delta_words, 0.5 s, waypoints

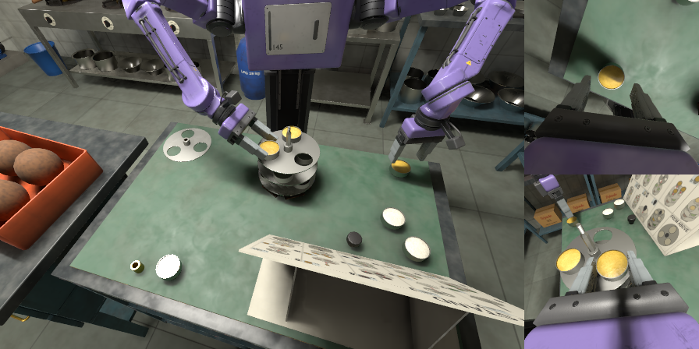R -8 452 462, 78 50 -38, -44 0 -90, 54. L 392 529 481, 0 100 0, -100 0 -6, 72. Camera 613, -4 78 63, 100 5 0

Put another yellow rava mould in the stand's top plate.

R down 9 away 1 tipaway 0 open 18 L right 0
